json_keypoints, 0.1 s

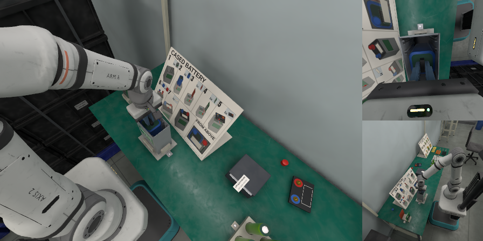R 391 117 969, 0 0 -100, -100 7 0, 12. Base. Camera 228 -207 1537, 37 35 -86, 69 -73 0
{"arm": {"points": [390.6, 117.0, 1088.9, 406.4, 116.0, 968.8, 374.7, 118.3, 968.9]}, "base": [0.0, 0.0, 0.000]}

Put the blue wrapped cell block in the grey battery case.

{"arm": {"points": [390.0, 116.7, 1090.7, 399.9, 116.3, 970.7, 380.0, 117.7, 970.8]}, "base": [0.1, 0.0, 0.000]}
